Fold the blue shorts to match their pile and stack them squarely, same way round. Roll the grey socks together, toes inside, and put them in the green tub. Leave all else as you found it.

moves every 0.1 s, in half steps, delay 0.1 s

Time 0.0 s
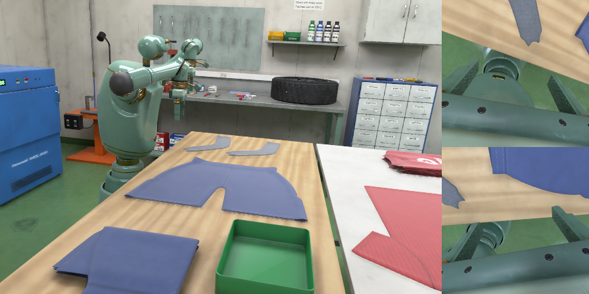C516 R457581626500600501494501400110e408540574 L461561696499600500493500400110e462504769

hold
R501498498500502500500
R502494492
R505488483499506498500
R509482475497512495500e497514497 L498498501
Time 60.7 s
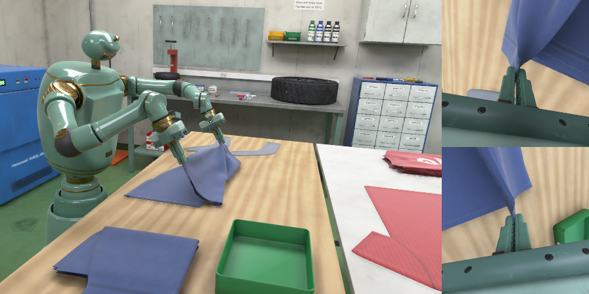C516 R473597522549587499585452479003e382582511 L506609629548587490415549516005e450556701

R489502503
hold
hold
hold
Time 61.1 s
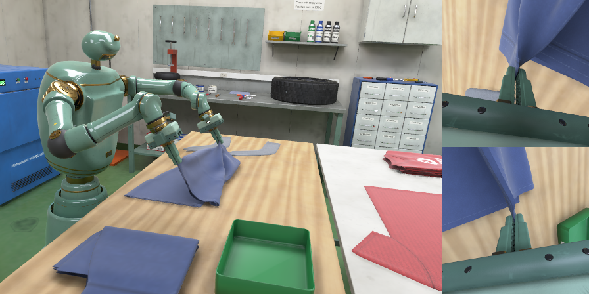C516 R470598523549587499585452478003e379582510 L505610630549587491415550516005e450556702

hold
hold
hold
hold
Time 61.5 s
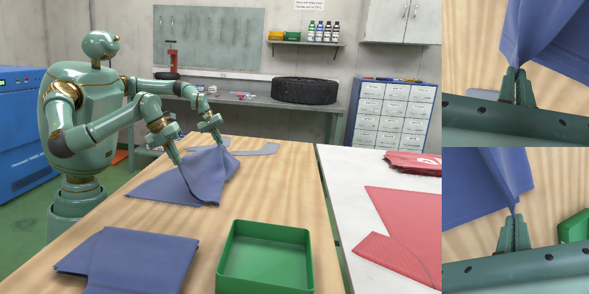C516 R470598523549587499585452478003e379582510 L505610630549587491415550516005e450556702

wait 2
R494500500 L496498501
R487502503e492508500 L491500502
R478506504 L487502503
R474510505 L484504506499500498500
R467514508499500498500 L480508507
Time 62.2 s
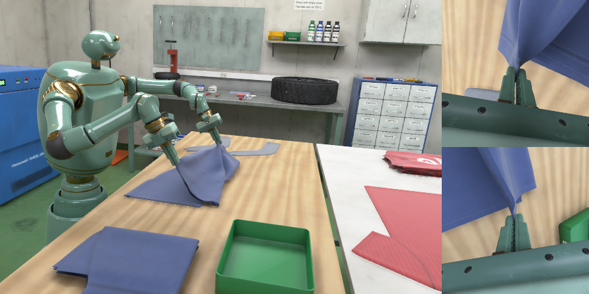C516 R467599523549587499585452478003e377583509 L503610630549587491415550516005e450556703

R461516508 L478510506499500498500
R459518508501500498500 L476510506501500496500
R461522508501500498500 L476510506501500496500
R462522509 L476510506
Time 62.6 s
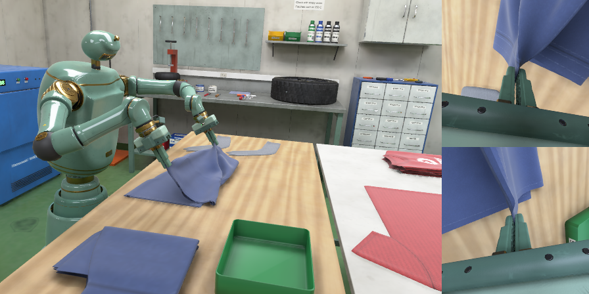C516 R459603525550586499584451478003e368584506 L499612631551585490416552516005e449557706

R462522509499500498500 L478512506499500498500
R461524508 L478514506
R461524506501500498500 L478514504499500496500
R464524505501500498500 L480512505
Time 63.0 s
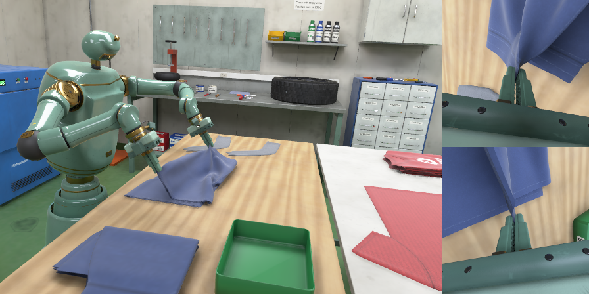C516 R451608526552585498583449478003e357582504 L494615632553584489417554516005e449558708

R465526507499500498500e456490494 L480512505501500496500
R465526507499500498500 L480514505499500496500
R465528507499500498500 L480516505499500496500
R467530506499500498500 L480518505499500496500
